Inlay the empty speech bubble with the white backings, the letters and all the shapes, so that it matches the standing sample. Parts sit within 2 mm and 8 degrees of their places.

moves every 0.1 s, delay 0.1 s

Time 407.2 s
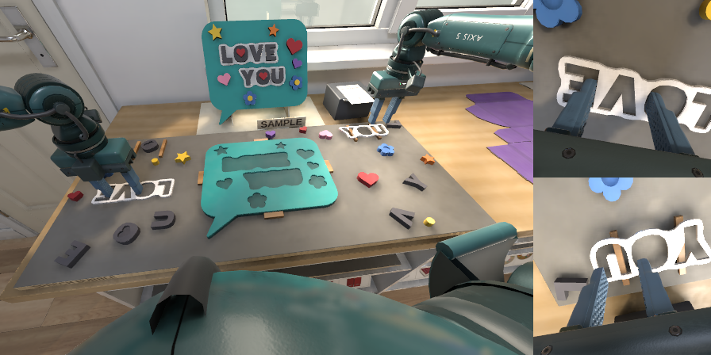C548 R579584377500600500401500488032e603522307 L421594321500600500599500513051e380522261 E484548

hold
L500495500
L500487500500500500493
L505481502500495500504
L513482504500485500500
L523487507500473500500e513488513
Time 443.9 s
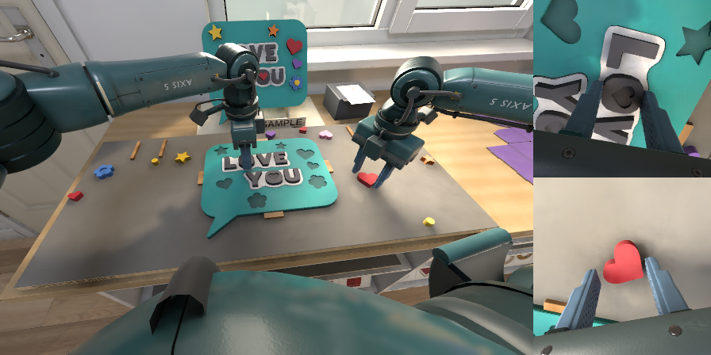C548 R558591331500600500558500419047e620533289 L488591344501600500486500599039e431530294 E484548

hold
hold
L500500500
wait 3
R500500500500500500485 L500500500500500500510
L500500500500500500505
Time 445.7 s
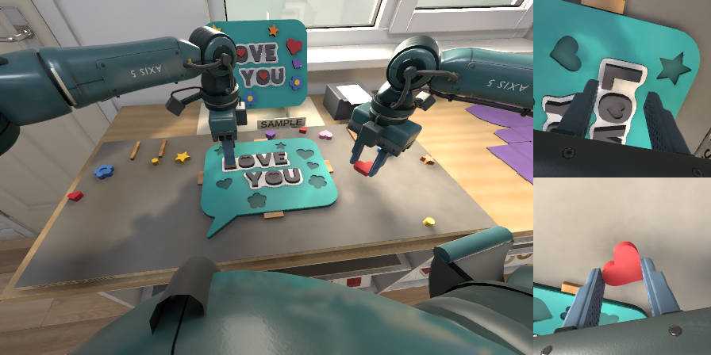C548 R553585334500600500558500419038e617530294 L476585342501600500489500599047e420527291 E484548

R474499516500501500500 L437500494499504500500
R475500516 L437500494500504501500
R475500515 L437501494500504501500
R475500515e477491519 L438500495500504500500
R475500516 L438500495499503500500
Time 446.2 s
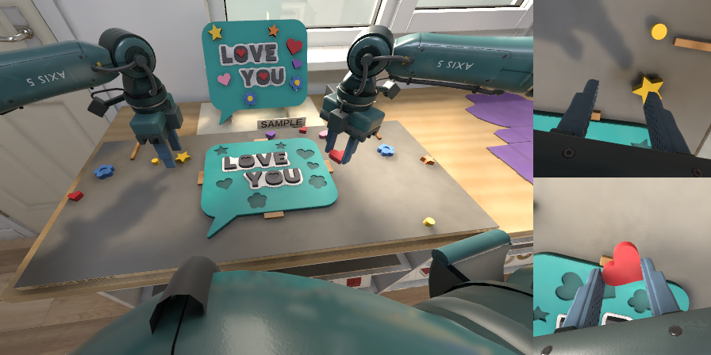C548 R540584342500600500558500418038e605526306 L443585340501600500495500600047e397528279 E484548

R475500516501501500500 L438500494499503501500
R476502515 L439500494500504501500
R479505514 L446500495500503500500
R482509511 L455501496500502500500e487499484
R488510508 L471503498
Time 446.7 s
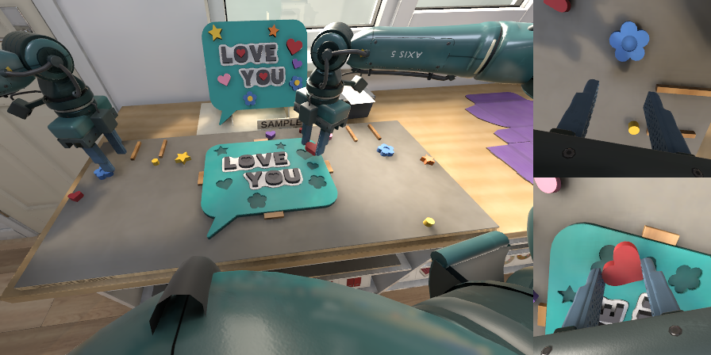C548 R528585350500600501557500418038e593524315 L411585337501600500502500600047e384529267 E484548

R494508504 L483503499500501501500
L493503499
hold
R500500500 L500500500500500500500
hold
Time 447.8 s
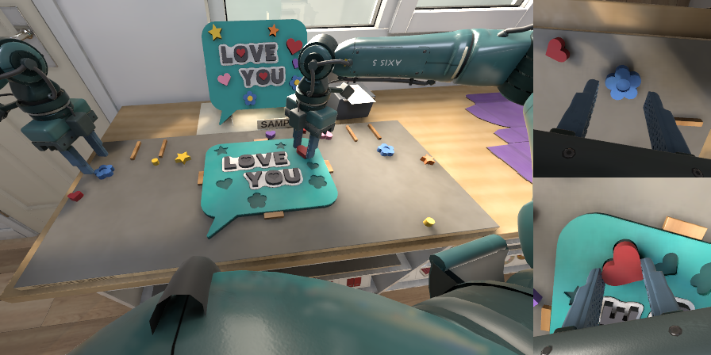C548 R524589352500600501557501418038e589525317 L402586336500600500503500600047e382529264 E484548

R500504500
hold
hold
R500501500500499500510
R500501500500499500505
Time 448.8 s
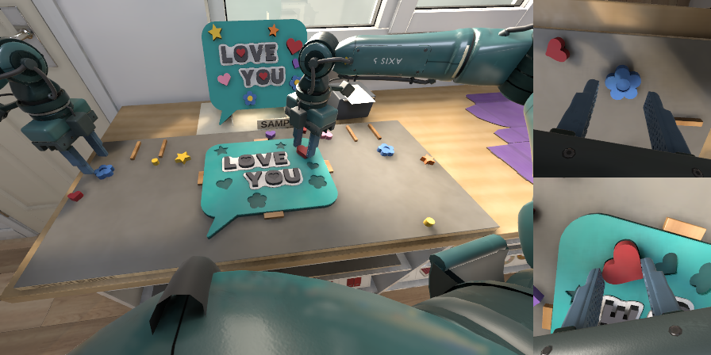C548 R524587353500600501558501418038e589525317 L402586336500600500503500600047e382529264 E484548

R504494532500504500500e489497505
R505498543500505500500e483499508
R506500546500506500500e479502510
R506501541500506500500e479503509
R504500531501504500500
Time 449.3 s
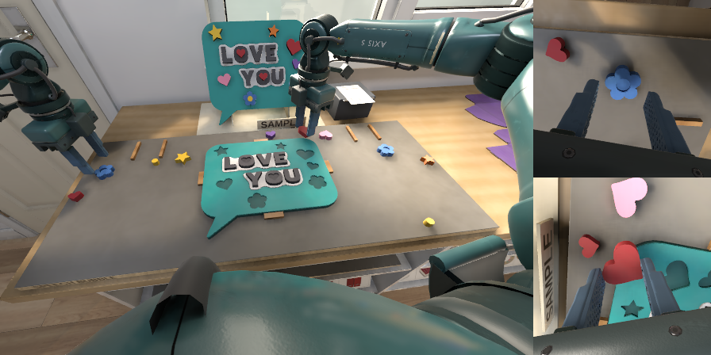C548 R527585372500600500550500413038e583525321 L402586336500600500503500600047e382529264 E484548

R503500519501502500500
R501500510
R501500504500501500500
hold
hold
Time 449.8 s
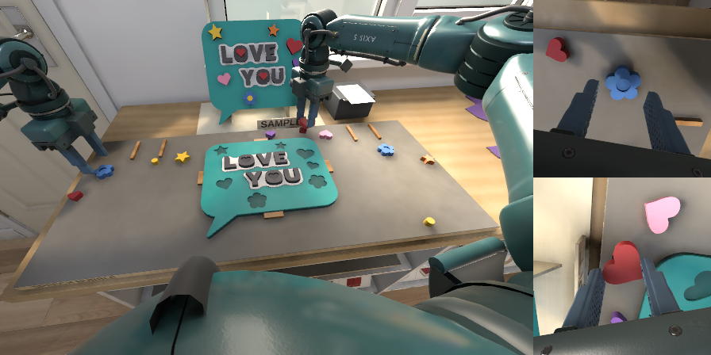C548 R528585379500600500547500412038e577525323 L402586336500600500503500600047e382529264 E484548

R503501503500490500500
R507501506500478500500
R512501510500466500500
R515500513500459500500
R516499514500455500500
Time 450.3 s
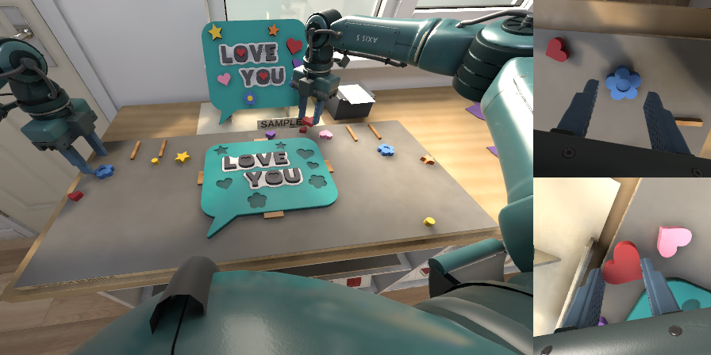C548 R532585382500600500575500434038e577526323 L402586336500600500503500600047e382529264 E484548

R516500514500455500500
R515500512500460500500
R512500510500466500500
R508500507501476499500
R504500504501486499500
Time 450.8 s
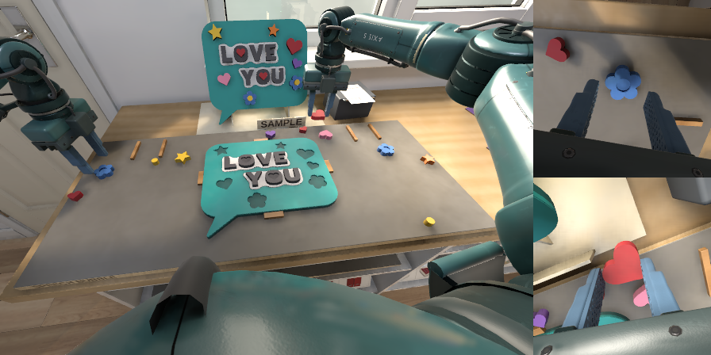C548 R539585388500600500600500499038e577529323 L402586336500600500503500600047e382529264 E484548

R502500502500494500500
hold
R500500500
hold
R498500499500501500500
R491500492500508500500
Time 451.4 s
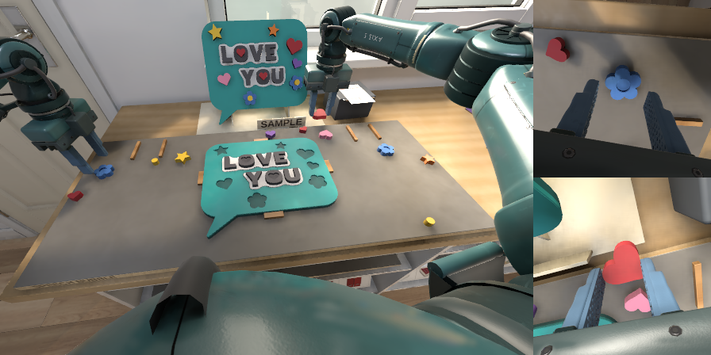C548 R540585389500600500600500507038e576529324 L402586336500600500503500600047e382529264 E484548

R482500485500517500500e503494498
R475500480500523500500
R473500478500524500500
R479500483500519500500
R488500490500512500500
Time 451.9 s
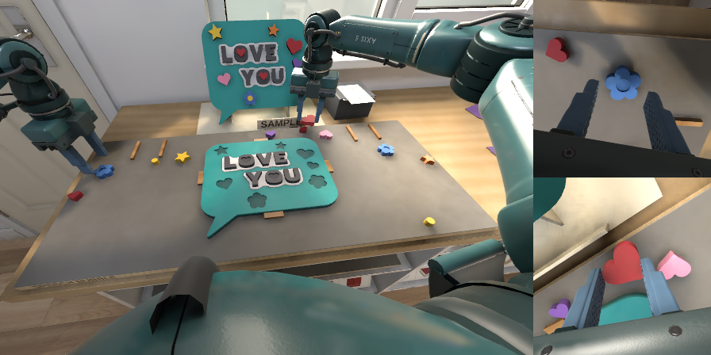C548 R529585380500600501597500474038e577527323 L402586336500600500503500600047e382529264 E484548

R495500496
hold
hold
L501512500
R500500500500501500500 L501522501
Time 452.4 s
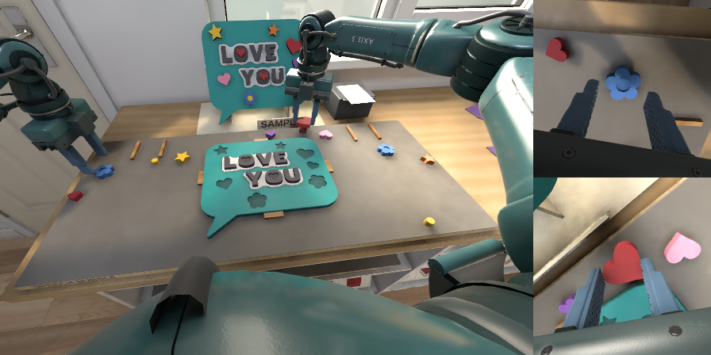C548 R527585379500600500595500468038e577527323 L402586336500600500503500600047e382529264 E484548

L500520500
L500509500500500500485
L500503500
hold
hold
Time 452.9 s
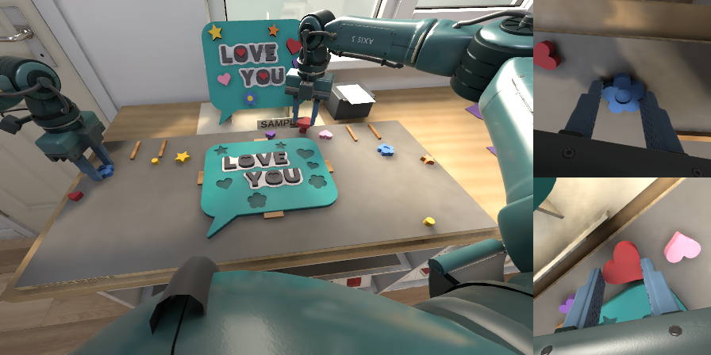C548 R527585379500600500594500467038e577527323 L403593336500600500503500600039e381532265 E484548

R502500499500500500508 L500499500
R513500495 L500492500500500500492
R526500490 L502483500
R541500483499502500500 L514477497501502500500
R551500479 L528478494500504500500
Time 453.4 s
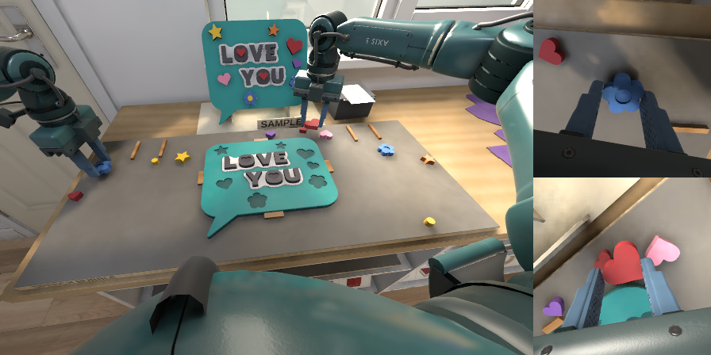C548 R535585376500600501594500467039e582527321 L403588336500600500503500600038e382531264 E484548

R555500477500502500500 L542486490500507500500
R555500477500502500500 L553494488500508500500
R555500477499502500500 L558499486500508500500
R556500477499502500500e538505464 L559500486499508500500e514494515
R556500477500502500500 L559500486499509499500e517493517
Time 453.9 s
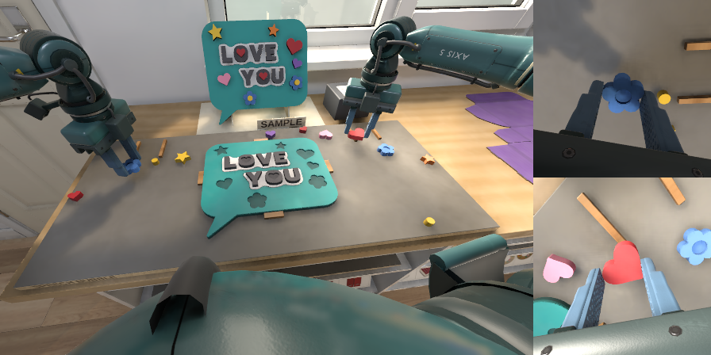C548 R563585364500600500593500463039e606529306 L428583330500600500516500599038e385527268 E484548

R555500477500502500500 L559500486500509499500
R555500477499502500500 L558500486500508500500
R554499478500502499500 L559500486500508500500
R548500480500502499500 L559500486500509499500
R540500484500502500500 L559500486500509499500
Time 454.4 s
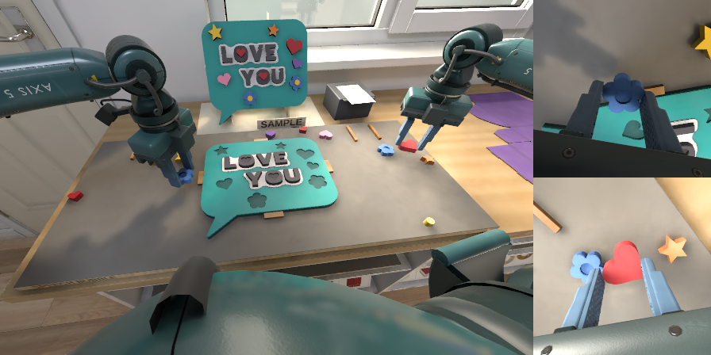C548 R592585351500600501591500460039e622535285 L459583323500600500531500595038e396525278 E484548

R528500489 L558501486500508500500
R517500494 L557501486500508500500
R507500497 L551504488500508499500
L543508490500507499500
L529512493
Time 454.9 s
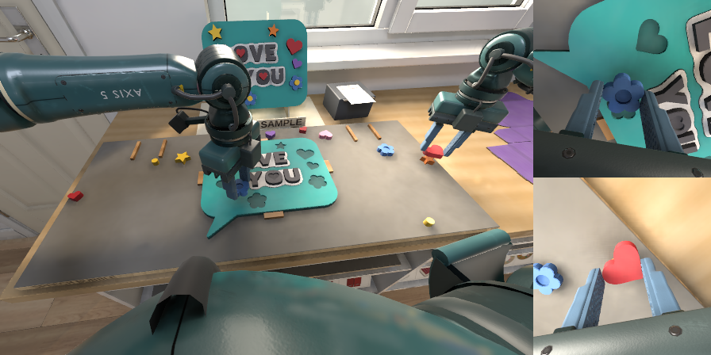C548 R603585347500600500591500458039e626538276 L488585316500600500545500589038e416525289 E484548

L517512496500502500500
L507508499
hold
hold
hold
R500507500500501500500 L500502500
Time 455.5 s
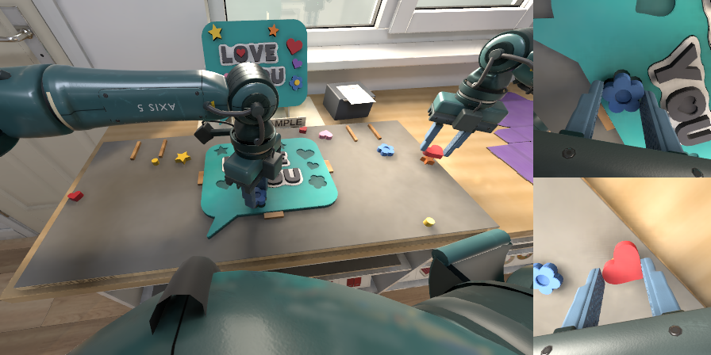C548 R603585347500600500591500458039e626538276 L495589314500600500548500588038e423527292 E484548

R500514501500502500500 L500505500
R501516500 L500507500
R500513500500501500500 L500506500
R500513499 L500505500
R500511500 L501505501e501498500
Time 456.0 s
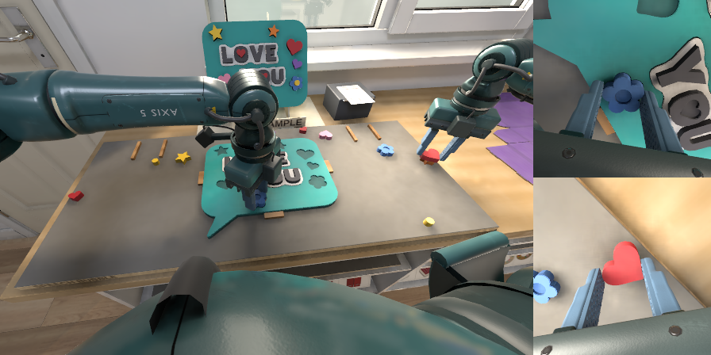C548 R603589347500600501590500457039e627538276 L495591314500600500548500588038e423528292 E484548

R500509500
hold
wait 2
L500501501
hold
hold
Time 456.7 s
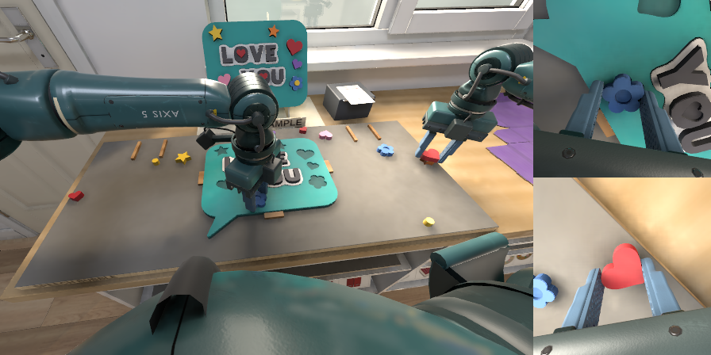C548 R603591347500600501590500456039e626538276 L495592314500600500548500588038e424528292 E484548

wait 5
L500501501500500500510
L500501501500500500505
hold
R500501500 L501495500
R500492500 L501487500
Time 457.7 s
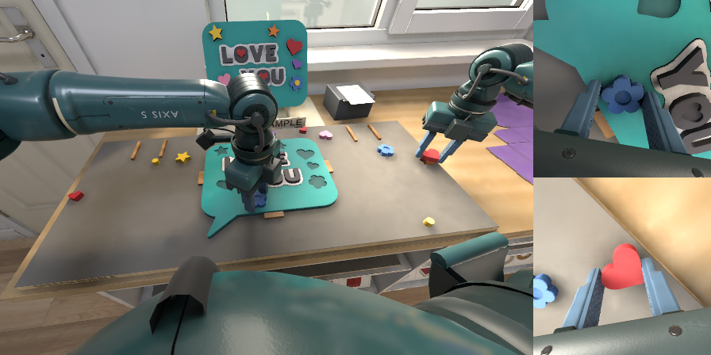C548 R603591347500600501590500456039e626538276 L495592314500600500548500588043e423528292 E484548

R500489500 L493483506500499500500
R500491499 L480484514500497500500
R500496500 L465489523500496500500
R500497500 L454493531500495500500
R500497500 L448496536500494500500
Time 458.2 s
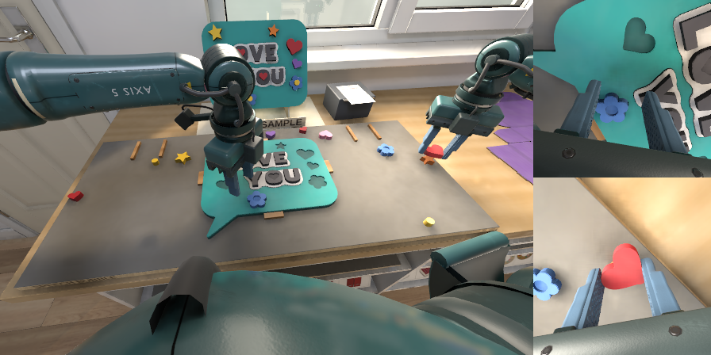C548 R603587347500600500590500456039e626538276 L485584321500600500544500590043e418525290 E484548

R500497500 L446498537500494500500
R500498500 L446498536500494500500
R500497500 L445498536500493500500
L450498534500494501500
R500498500 L457498529500495501500
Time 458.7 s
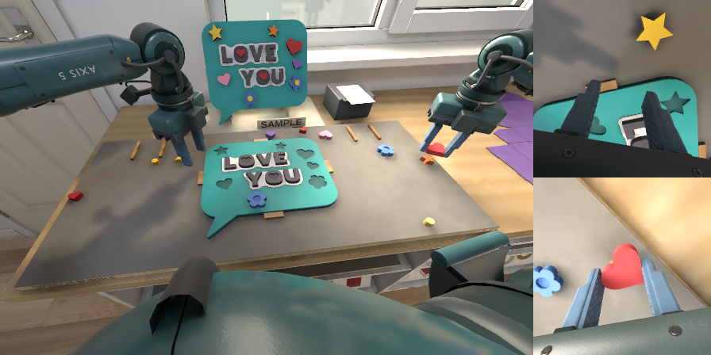C548 R603586347500600500590500456039e626538276 L456583340501600499533500594043e406527285 E484548

R500499500 L469498522501496500500
L480499514
L490500507
L496500502500500501500
hold
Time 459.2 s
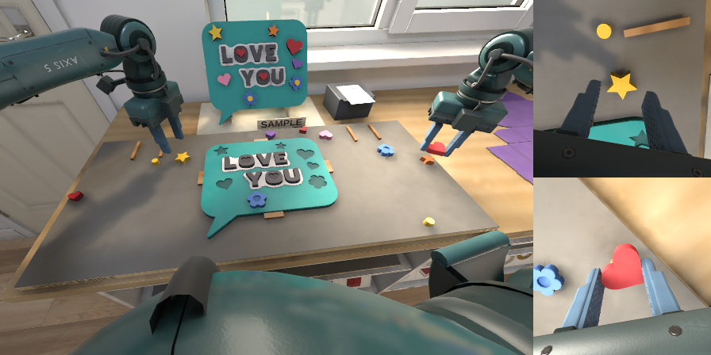C548 R603585347500600500590500456039e626538276 L444582349501600500529500596043e405528284 E484548

hold
R500511500
R500522500
R500520500
R500510500500500500490
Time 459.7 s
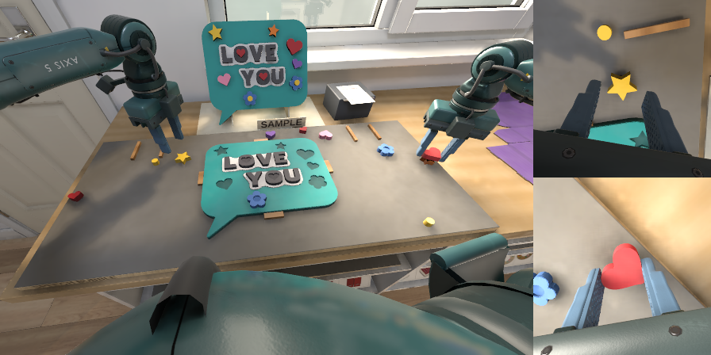C548 R603591347500600500590500456039e626538276 L444582349500600500529500596043e405528284 E484548

R500506500
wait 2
R500504500
R500497500
R498488501
R486481502
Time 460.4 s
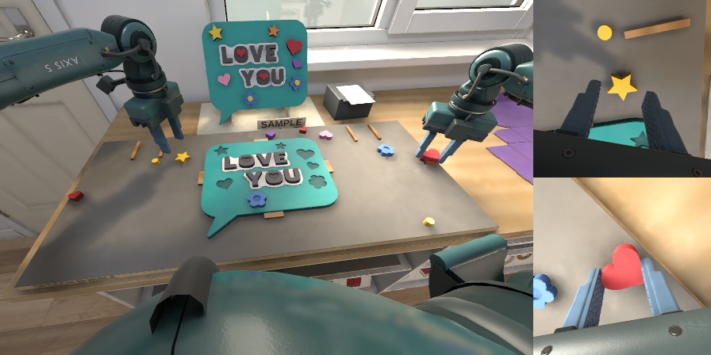C548 R603591347500600500590500456038e626538276 L444583349500600500529500596043e405528284 E484548

R472480504500499500500
R457488506
R447496507500499500500
R441500508
R441500508e479488534
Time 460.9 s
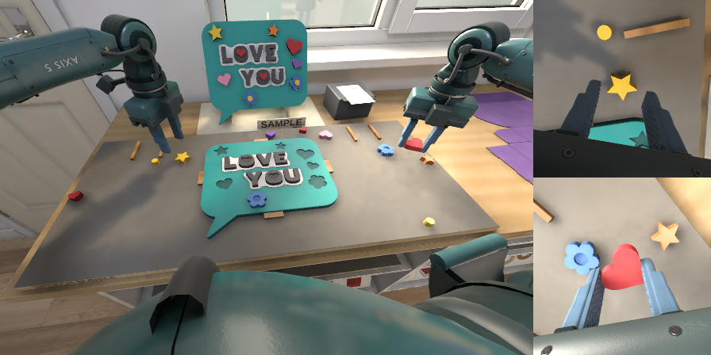C548 R586584349501600500590500457038e623535285 L444582349500600500529500596043e405528284 E484548

R441500508500499500500e476488535
R441499508e472487535
R441501508
R441500508500499501500
R441500508
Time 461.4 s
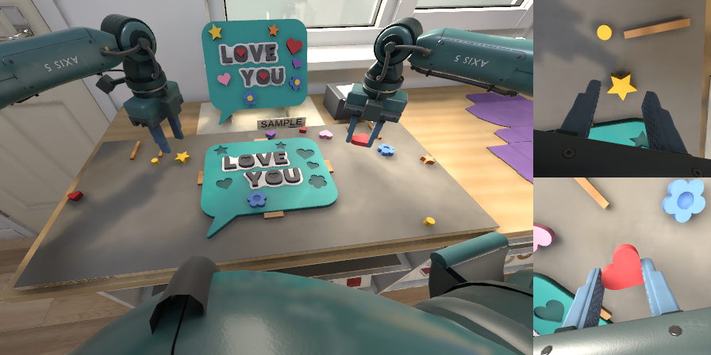C548 R555583354501600500591499458038e609529303 L444582349500600500529500596043e405527284 E484548

R441500508
R442501509
R443501509501499500500e454494525
R448502507e457495520
R457504506e463499515
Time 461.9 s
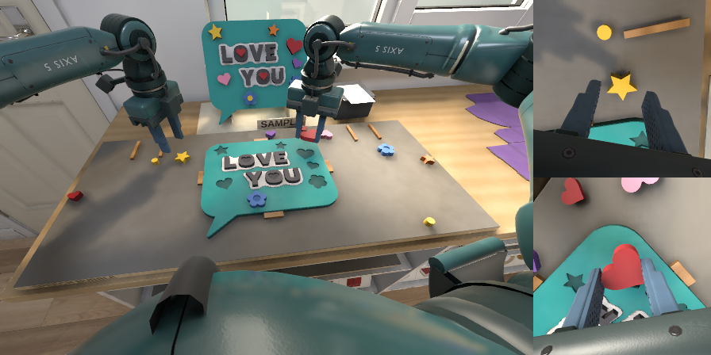C548 R524584359501600500592500460038e587526319 L444582349500600500529500596043e405527284 E484548

R471509504500499501500e476503509
R483511503
R493508501
hold
hold
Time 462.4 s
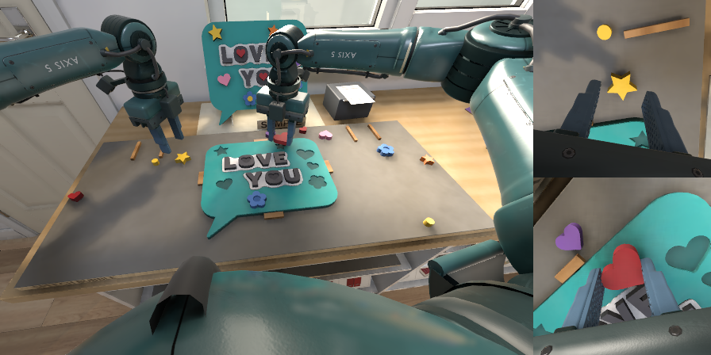C548 R510588361500600500592500461038e574527324 L444583349500600500529500596043e405528284 E484548

hold
R500504500
R499508499
R499509499
R500506500
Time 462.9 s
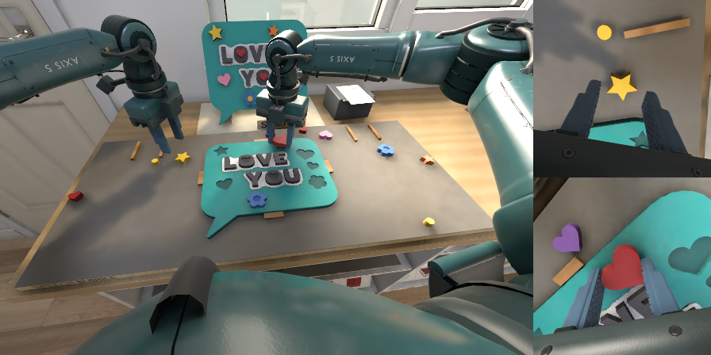C548 R509590361500600500592500461038e574528324 L444583349500600500529500596043e405528284 E484548

hold
R500501500500500500510
R500501500500500500506
hold
hold
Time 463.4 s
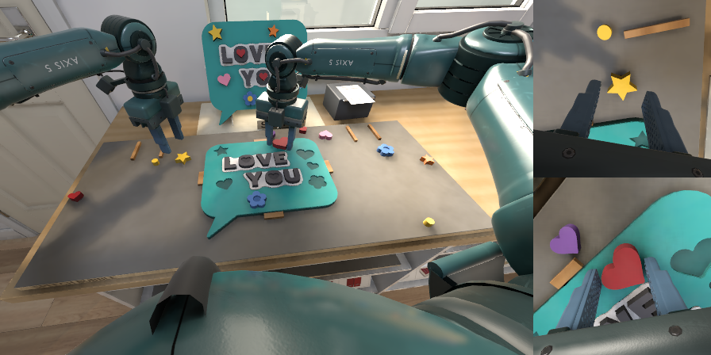C548 R510591361500600500592500461044e574529324 L444583349500600500529500596043e405528284 E484548

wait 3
R500497500
R500495500500499500488
R500495501
hold
hold
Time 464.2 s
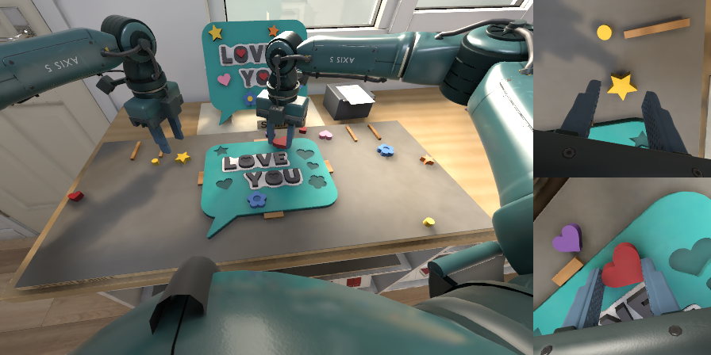C548 R510590361500600500592500462038e574528324 L444583349500600500529500596043e405528284 E484548

R500499499500500500493 L501501500
R500492500500500500504 L504506501
R501484500500501500500 L507512501
R506484497500507500500 L506510501
R513490492500515500500 L505505500
R521496488500523500500
